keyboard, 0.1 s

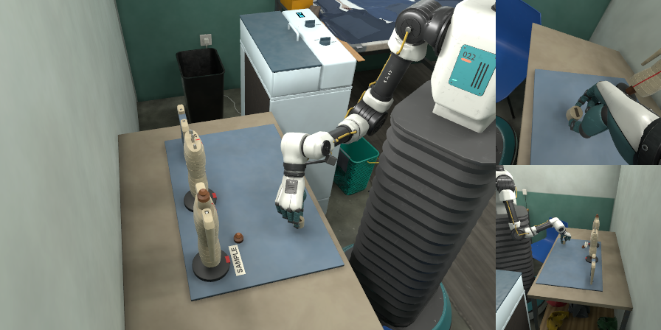R 148 929 765, 16 98 -5, -32 0 -95, 14, tips 15 26 124, 16 66 125, 7 43 70, -10 40 62, -21 40 56. Base. Camera 979, 0 68 73, 100 0 0

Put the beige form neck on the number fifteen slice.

> a15 r15 w4 x14 middle 0 0 -2 ring 0 0 -1
